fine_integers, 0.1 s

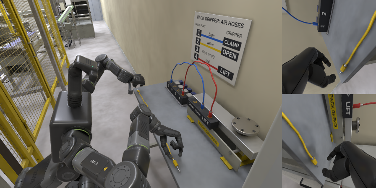R 478 -316 912, 1 -67 -74, 100 1 0, 14, tips 15 26 124, 15 68 125, 6 43 74, -10 40 66, -21 39 60. L 481 316 909, 1 67 -74, -100 1 0, 14, tips 15 -27 124, 15 -67 125, 6 -43 74, -10 -40 66, -21 -39 59. Base. Camera 265 -716 1498, 19 83 -53, 96 -26 -7
47795,-31621,91209,17832,17975,-6843,1409,1505,2623,12425,1493,6757,12517,624,4307,7377,-978,3993,6600,-2127,3938,5984,48066,31615,90919,-17766,18004,6863,1350,1493,-2661,12427,1497,-6697,12514,645,-4325,7437,-981,-4041,6590,-2139,-3870,5931,0,0,0

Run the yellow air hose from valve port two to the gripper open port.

47956,-31542,88077,17953,17996,-6916,1427,1479,2609,12412,1460,6746,12499,662,4323,7360,-979,3994,6602,-2104,3941,5997,48101,31668,87992,-17877,17941,6822,1328,1456,-2665,12423,1482,-6656,12509,636,-4401,7399,-983,-4046,6606,-2092,-3886,5912,-1,23,3
